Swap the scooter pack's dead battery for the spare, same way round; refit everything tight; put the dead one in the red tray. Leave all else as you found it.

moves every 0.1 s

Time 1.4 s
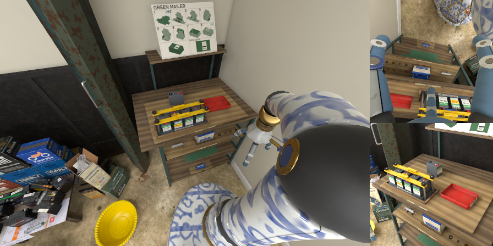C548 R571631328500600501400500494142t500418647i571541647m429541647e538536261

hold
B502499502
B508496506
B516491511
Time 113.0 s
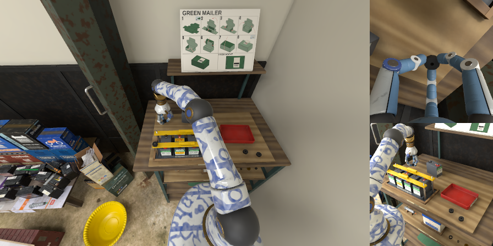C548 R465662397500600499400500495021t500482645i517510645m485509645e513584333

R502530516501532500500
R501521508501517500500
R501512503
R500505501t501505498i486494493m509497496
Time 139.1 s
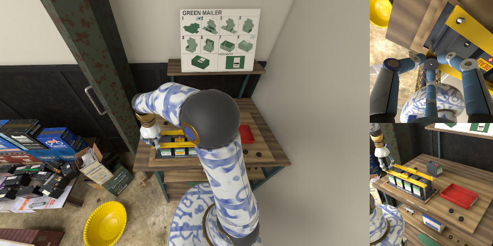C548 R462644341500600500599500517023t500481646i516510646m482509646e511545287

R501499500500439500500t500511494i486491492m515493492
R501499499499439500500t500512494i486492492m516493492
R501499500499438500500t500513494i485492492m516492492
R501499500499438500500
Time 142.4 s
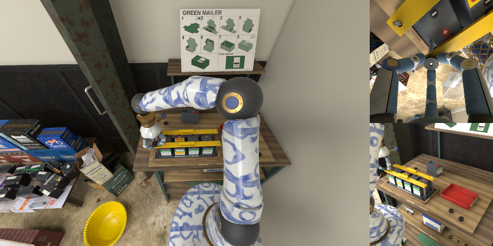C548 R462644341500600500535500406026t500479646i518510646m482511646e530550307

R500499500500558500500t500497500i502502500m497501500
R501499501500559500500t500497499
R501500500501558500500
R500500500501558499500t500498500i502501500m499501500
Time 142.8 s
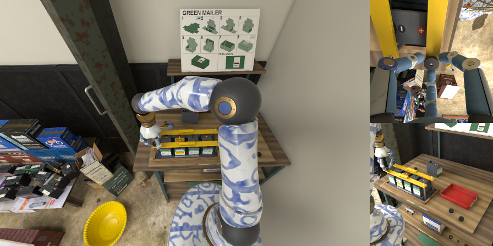C548 R462644341500600500453500412032t500476646i520512646m479512646e526547302

R500500500500558500500t500499501
R500499500500559500500t500499501
R500499500500559500500
R500500500501558500500m499501500
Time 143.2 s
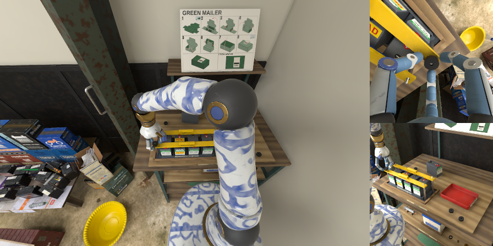C548 R462643341500600500406500467034t500475647i522513646m479512646e522546298

R500500500501558500500
R500500500500558500500
R500499500500558500500
R500500500500558499500
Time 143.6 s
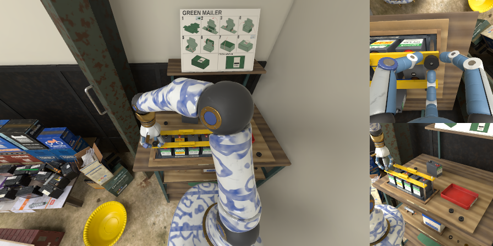C548 R462643341500600500412500548035t500475647i522513646m478513646e519545295

R500500500501559499500
R500500500501559500500
R501499500501558500500
R501499500500558500500
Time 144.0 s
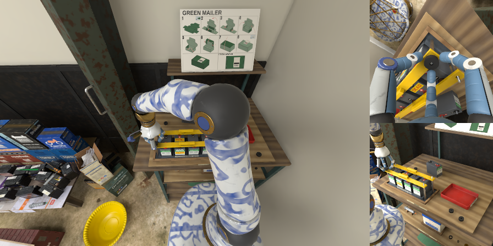C548 R462643341500600500489500599035t500475647i522513646m478513646e516545292

R500500500500558500500
R500500500501558500500
R500500500501558500500
R500500500501558500500
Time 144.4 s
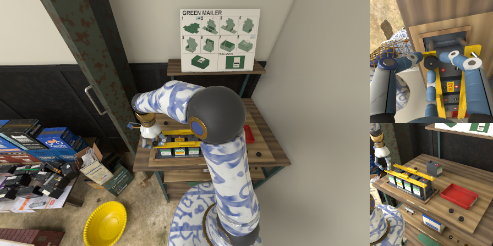C548 R462643341500600500567500574035t500475647i522513646m478513646e514545290

R500500500500558500500
R500499500500559500500
R500499500501555499500
R500500500501535499500
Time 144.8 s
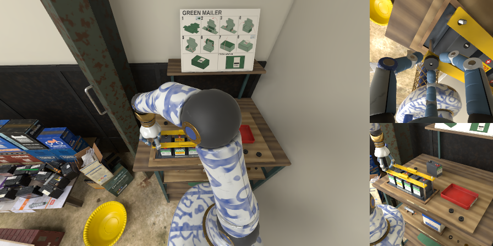C548 R462643341500600500599500511035t500475647i522513646m478513646e512545287

hold
R501500500500502500500
hold
Rt500503500i498499500m501499500
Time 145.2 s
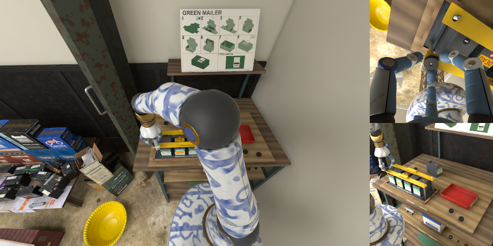C548 R462643341500600500600500499035t500475647i522513646m478513646e511545287

R500500500500499500500t500505500i496498500m503498500
R500500500500498500500t500505500
R500500500500496500500t500505500i496498500m503498500
R501499500500492500500i497498500m503498500
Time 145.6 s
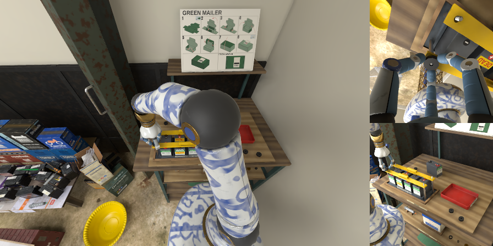C548 R462643341500600500600500503026t500480647i518511646m481511646e511545287

R501499500500474500500t500499500m503498501
R500500499499454500500t500502499i500499500m500501500
R500500500499444500500t500508497i494496497m506497497
R500500500499442501500t500514494i487492493m513493493
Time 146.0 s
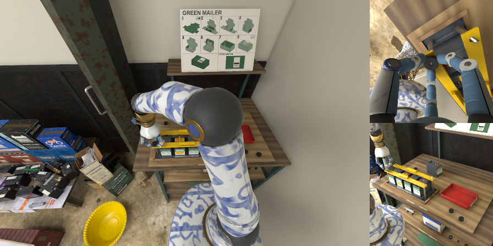C548 R462643341500600500578500563023t500481647i516510646m482510646e513545289

R500500500499442501500t500515493i483489490m517491491
R501499500500442500500
R501499500500442500500m515491492
R500499500499442500500i485489491
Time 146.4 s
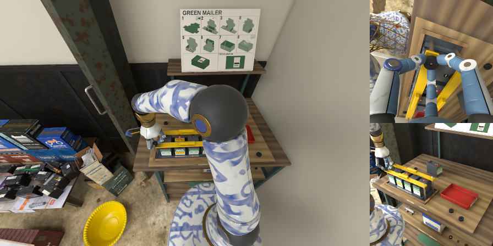C548 R462644341500600500505500600021t500482646i515511646m484509646e516545291

R501499500499442500500
R501499500499442500500
R501499500500442500500
R501499500499442501500
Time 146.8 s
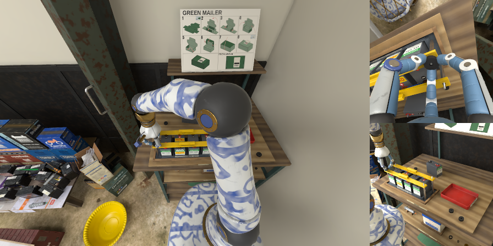C548 R462643341500600500429500570021t500482646i515511646m484509646e518545293

R501499500499442500500
R500499500499442500500i486487491
R501499500500442500500e509502509
R501499500500442501500
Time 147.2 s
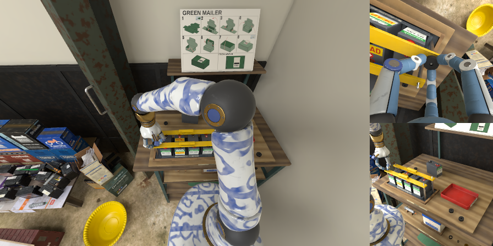C548 R462643341500600500400500504021t500482646i515510646m484510646e521546296

R501499500499442500500
R501499500499442500500
R500499500500443500500
R501499500500442500500
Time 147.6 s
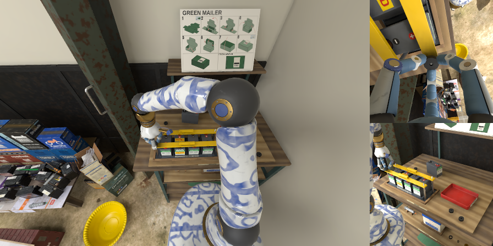C548 R462643341500600500438500421021t500482646i515510646m484510646e524547300

R500499500499442500500
R500498500499442500500
R501498500500442500500
R501498500500446500500
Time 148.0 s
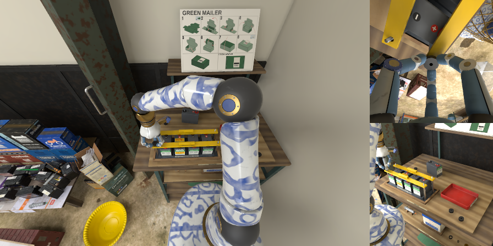C548 R462643341500600501517500401021t500482646i515510646m484510645e528548304

R500496500499466500500
R500493500499487500500
R500490500500498500500t500512494i488489493m511493494
R500488500t500510496i491491495m508494496
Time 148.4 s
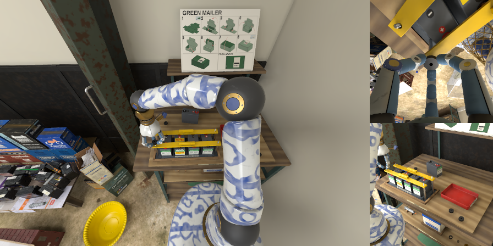C548 R462640341500600500537500407021t500481646i515510646m484510646e530549305

R500490500
R500494500
R500497500t500511495i490491494
hold
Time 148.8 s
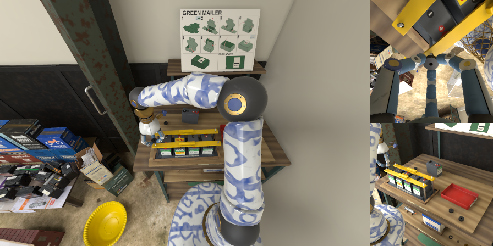C548 R462637341500600500537500407021t500481647i516509646m484510646e530548304

hold
hold
R511496500500501500500
R526492501500504500500
R545493502500512500500
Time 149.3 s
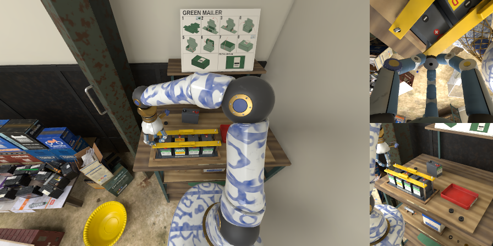C548 R467636341500600500535500406021t500481647i516509646m484510646e533546301

R558497502500520500500
R567500502500525500500t500512495i489491494m509493496
R570500502500527500500t500513494i487490493m510492495
R570500502499528499500t500515493i486489491m512491493
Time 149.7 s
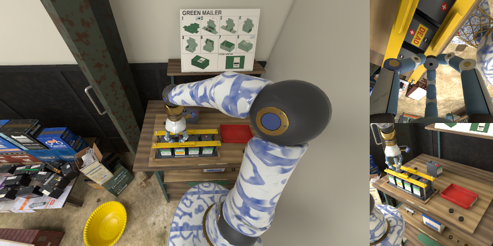C548 R490635343500600501507501400021t500481647i516509646m483510646e539539284

R569499502499529499500i485489491m513491493
R570499502499529499500
R569499502500528499500i486489491
R569500503500528499500
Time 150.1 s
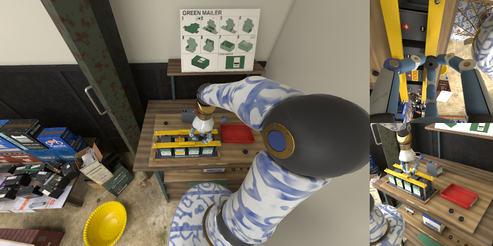C548 R523635344499600500461500408021t500481647i515510646m483509646e539537273

R569500503500528499500
R570502503500529499500
R568508503500529499500
R559526502499528499500
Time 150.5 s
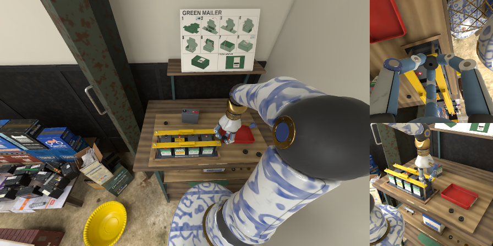C548 R551637346499600500427500431021t500481647i515509645m483509646e543537274

R548545502499528499500
R534558502500527499500e538513531
R523562502500525498500t500516492i487488492
R513556501500518499500
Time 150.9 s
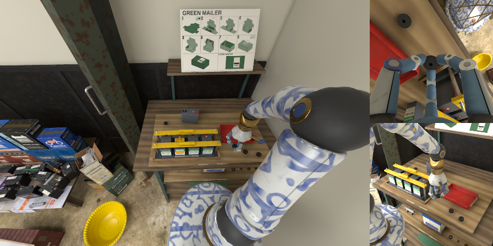C548 R567659347499600499407499464021t500481647i515509646m483509646e558542287

R506544501501509499500
R502529500501503499500
R500516500
Rt500513493i489489493m510492494
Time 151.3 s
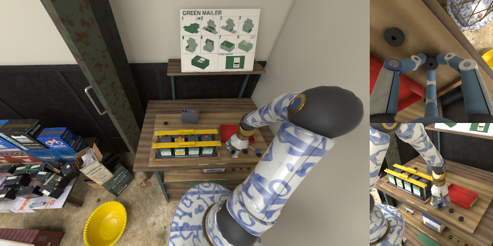C548 R569672347500600500404500472021t500481646i515509646m483509646e564547295

R499502500t500511495i492491495m508494496
hold
R500500500t500512495
Rt500509496i494493496m506495497
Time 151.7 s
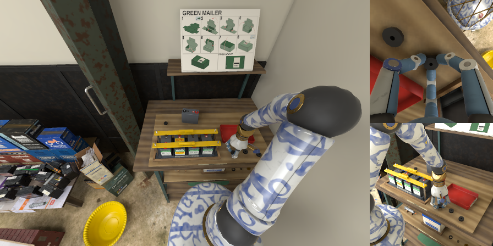C548 R569673347500600500404500472021t500481646i515509646m483509646e564547295

Rt500503499i498498499m502498499
Rt500499500i500501500m499500500
Rt500499500i501500500m499501500
Rt500498500i501500500m499501500
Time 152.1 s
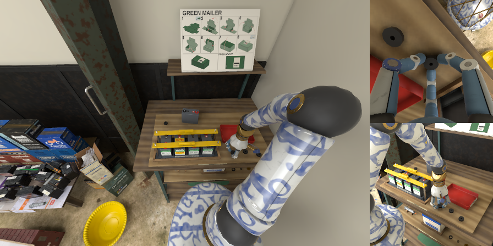C548 R569673347500600500404500472024t500480647i516511646m482510646e564547295

Rt500498500i502500500m498501500
Rt500496500i504502500m497501500
Rt500495500i503502500
Rt500497500i502501500
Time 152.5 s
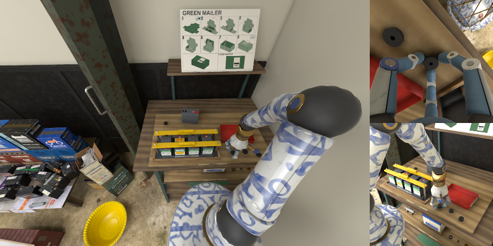C548 R569673347500600500404500472031t500476646i520512646m479511646e564547295

Rt500499500
hold
R500499500
R500497500
R500491500i501500500
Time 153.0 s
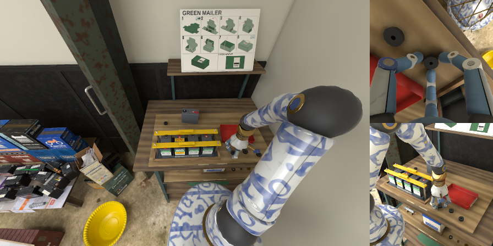C548 R569672347500600500404500472033t500475646i520512646m479512646e563547295

R499483500500502500500i501501500m499501500
R497469500500510500500t500499500i502501500
R494455500500519500500
R487446500500529500500
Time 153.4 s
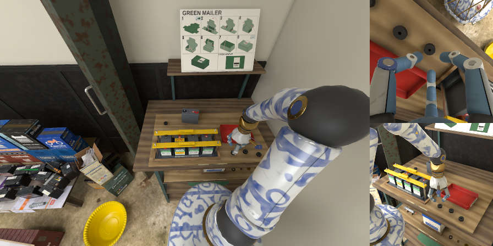C548 R568660347500600500401500486035t500474646i522513646m478512646e557542287

R479443500500537500500
R469447500499540500500
R460455499499541500500
R449472499499542500500
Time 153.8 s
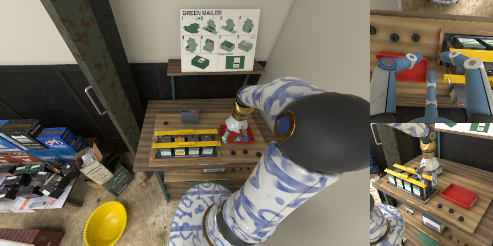C548 R553636347501600501412500547036t500474646i522513646m478513646e544537275

R440488499500542500500
R436496499500541500500
R435497499500541501500
R435497499500542501500
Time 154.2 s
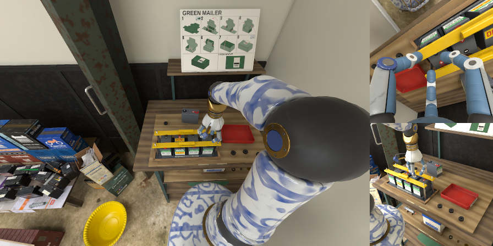C548 R527634346501600500453500588036t500474646i522513646m478513646e538537272

R436498499500540501500
R442500499500532501500
R452503499500522501500
R468506499500512501500
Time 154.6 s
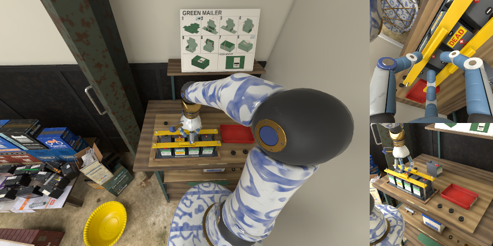C548 R506634345501600500491500600036t500474646i522513646m478513646e537537277

R484508500
R494506500
hold
hold
hold
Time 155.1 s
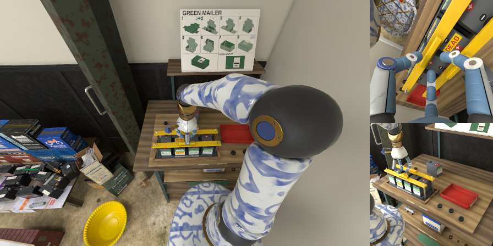C548 R502636344500600500494500600036t500474646i522513646m478513646e537538280

R500507500
R500515500
R501518499
R500515500
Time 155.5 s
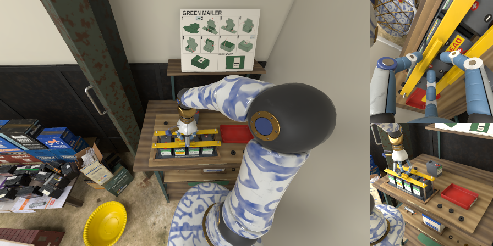C548 R502641344500600500494500600036t500474646i522513646m478513646e537539283

R500510500
R500507500
hold
hold
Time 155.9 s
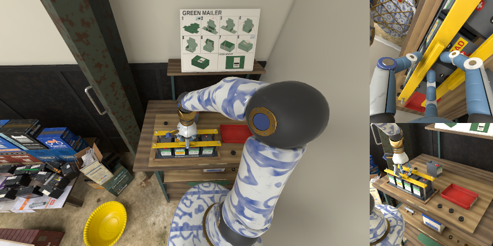C548 R502644344500600500494500600035t500474646i522513646m478513646e537539285

hold
hold
Rt500505500i496498500m504498500
Rt500511500i491495500m509495500
Rt500502499i498499499m503499499
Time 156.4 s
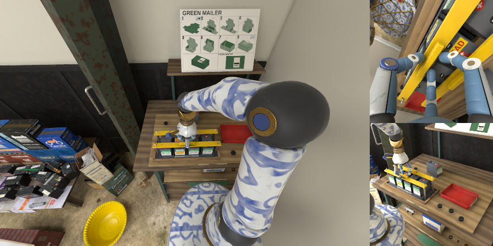C548 R502644344500600500494500600027t500479647i519511646m481511646e537539285

Rt500506497i491495496m509495496
Rt500511495i486492493m514492493
Rt500514495i483490492m516490492
Ri489492494
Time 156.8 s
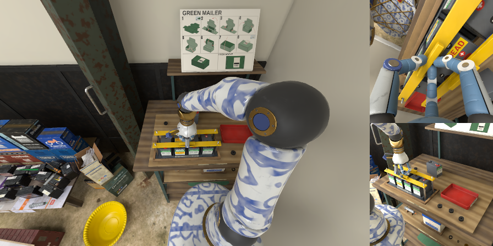C548 R502644344500600500494500600008t500484645i508507642m492507642e537539285

Rt500512495i495493497m506492496
Rt500513494i496493497
R500499500i496492497
R500497500m504491496
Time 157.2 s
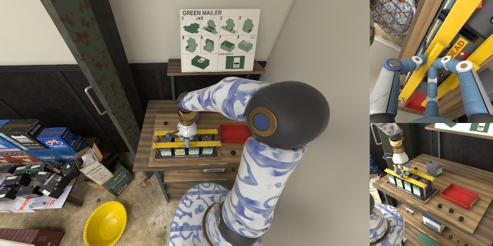C548 R502644344500600500494500600008t500484645i507507642m493507643e537539285

R500494500
R500490500i497491496m504490496
R500487500
R500485499
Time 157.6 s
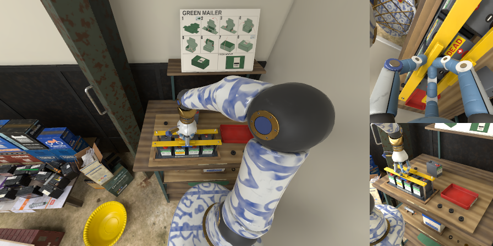C548 R502641344500600500494500600007t500484645i507506643m493506643e537539282

R500484500i498490497m503490496
R500487500
R500492500
R500496500t500512494i492494494m508493494
